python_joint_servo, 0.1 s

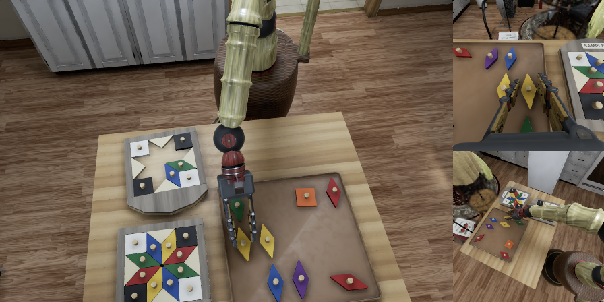R joints 5 26 14 94 82 16 82, 820 13 66, 68 21 -70, 30 -95 0, 40. Torso joints 64. Base. Camera 1160 16 1025, -54 -7 -84, -11 99 -1
arm.servo_j([0.079, 0.449, 0.248, 1.644, 1.437, 0.274, 1.428])
arm.gripper.move(0.040)
torso.move(0.064)
base.move(0.000, 0.000, 0.000)

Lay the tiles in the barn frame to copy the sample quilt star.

arm.servo_j([0.079, 0.448, 0.291, 1.622, 1.496, 0.272, 1.366])
arm.gripper.move(0.023)
